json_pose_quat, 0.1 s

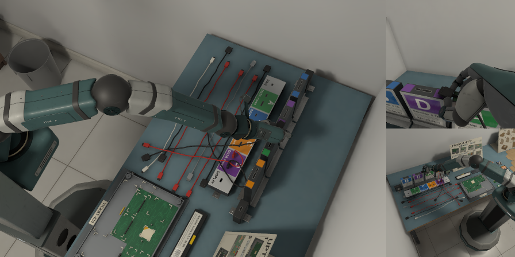R 460 -684 142, 64 -15 -76, -23 -97 1, 9, tips 18 30 106, 18 63 107, 6 45 66. Base. Camera -198 -755 1431, 39 23 -89, 38 -92 -7
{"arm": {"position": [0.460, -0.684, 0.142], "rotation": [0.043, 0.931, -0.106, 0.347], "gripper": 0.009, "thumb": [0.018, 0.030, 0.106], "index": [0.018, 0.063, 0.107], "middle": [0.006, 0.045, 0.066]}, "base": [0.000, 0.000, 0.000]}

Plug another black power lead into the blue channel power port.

{"arm": {"position": [0.460, -0.684, 0.139], "rotation": [0.041, 0.931, -0.107, 0.346], "gripper": 0.000, "thumb": [0.017, 0.032, 0.105], "index": [0.019, 0.058, 0.106]}}
